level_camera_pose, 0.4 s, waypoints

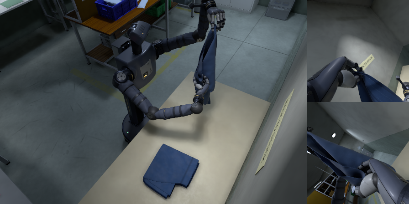R 229 925 953, -33 -17 93, 94 0 34, 39, tips 15 21 124, 21 74 125, 4 76 125, -12 74 122, -28 76 109. L 297 626 1014, 10 71 -70, -10 71 70, 0, tips 20 -46 122, 31 -56 126, 4 -50 124, -13 -47 122, -27 -49 109. Base. Camera 2147, -5 77 64, 100 7 0
R557731488467483593594500534039t500500500i500500500m500500500r500500500l500500500 L574656504510571430490571570000t500500500i500500500m500500500r500500500l500500500 B500500500

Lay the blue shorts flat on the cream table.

R557731488468483593594500533031t500502500i500497499m500495500r500498499l500497500 L574656504509571430489570570000t499476487i489519491m501505497r500499500
